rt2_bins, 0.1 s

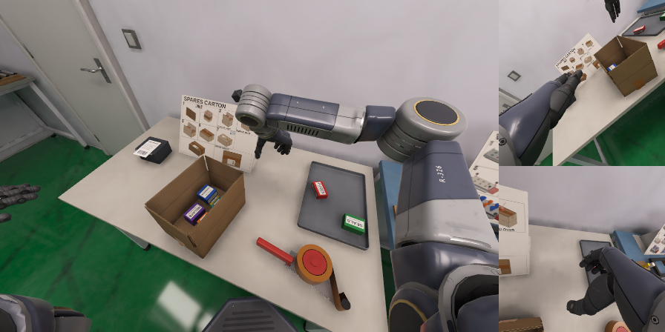R 548 -89 1029, 9 15 -99, 52 -85 -8, 69, tips 15 5 125, 22 88 126, 4 89 125, -13 89 122, -27 91 109. L 279 502 1062, 21 -15 -97, -79 56 -26, 30, tips 56 -104 74, 27 -144 97, 4 -153 102, -18 -145 97, -40 -123 85. Base. Head -3 47. Camera 113 -2 1427, 68 -4 -73, -5 -100 0

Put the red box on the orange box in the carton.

0 129 110 128 128 130 121 72 128 128 128 128 128 128 128 128 128 128 128 128 128 128 128 128 128 128 128 128 128 176 128 128 128 128 128 128 128 128 128 128 128 128 128 128 128 128 128 128 128 128
